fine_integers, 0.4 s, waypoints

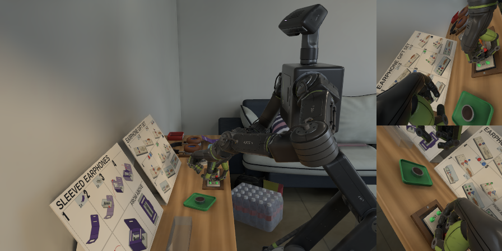R 383 52 11, 7 3 -100, 90 44 8, 1, tips 18 34 106, 19 58 107, 7 43 68, -10 41 61, -21 40 55. L 436 221 109, 34 0 -94, -62 75 -22, 7, tips 18 -31 107, 18 -63 108, 6 -43 74, -10 -40 66, -21 -40 59. Base. Camera 310 1217 567, 15 -96 -25, -99 -15 -3
38274,5153,1108,16408,26258,1009,115,1752,3439,10612,1879,5775,10749,663,4334,6850,-987,4105,6056,-2112,4048,5506,43610,22148,10940,-9849,26346,-1720,680,1769,-3131,10652,1797,-6277,10810,649,-4345,7419,-979,-4014,6569,-2102,-3950,5915,0,0,0

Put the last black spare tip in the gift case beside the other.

38251,5158,965,16406,26268,982,722,1758,3032,10690,1876,6185,10776,659,4333,6920,-1004,4116,6105,-2070,4053,5511,43621,22163,10933,-9844,26344,-1701,647,1777,-3144,10682,1795,-6284,10805,645,-4345,7429,-986,-4014,6533,-2076,-3953,5917,5,6,1
